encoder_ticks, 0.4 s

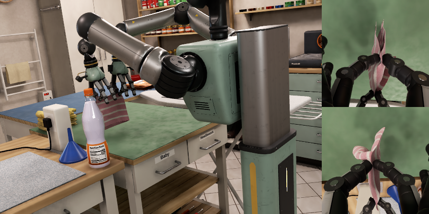R joints 128 -2 -131 66 -56 52 -17, 630 4 1046, 1 12 -99, -100 0 -1, 0, tips 0 -14 146, 23 80 144, 0 3 148, -23 80 144. L joints 124 15 -122 71 -74 42 -37, 629 121 1045, -1 -12 -99, 100 0 -1, 0, tips 0 19 144, 23 -78 145, 0 1 145, -23 -77 145. Torso joints 664. Base. Camera -626 1034 1347, 67 -70 -24, -73 -67 -10
3499,2027,555,2803,1411,2645,1858,0,0,-14,146,23,80,144,0,3,148,-23,80,144,3457,2220,661,2855,1201,2525,1633,0,0,19,144,23,-78,145,0,1,145,-23,-77,145,664,0,0,2048

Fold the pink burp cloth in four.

3492,2053,582,2855,1412,2605,1880,0,0,-5,143,23,80,144,0,-9,142,-23,80,144,3448,2259,690,2926,1217,2479,1677,0,0,8,140,23,-78,145,0,17,136,-23,-78,145,664,0,0,2048
